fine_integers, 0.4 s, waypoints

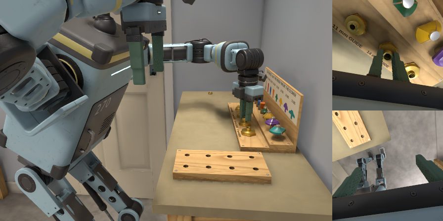R 349 -275 300, 1 -1 -100, 0 -100 1, 110. L 556 174 49, 0 0 -100, 61 -80 0, 19. Base. Camera 509 -751 396, -25 91 -33, 97 25 -4
34869,-27471,30017,31363,12,105,11000,55611,17424,4875,29762,10039,75,1904,0,0,0

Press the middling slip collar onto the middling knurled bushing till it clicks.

34867,-27470,30017,31362,11,103,11000,55478,17343,4371,29758,10019,-45,24,-5,-3,-1
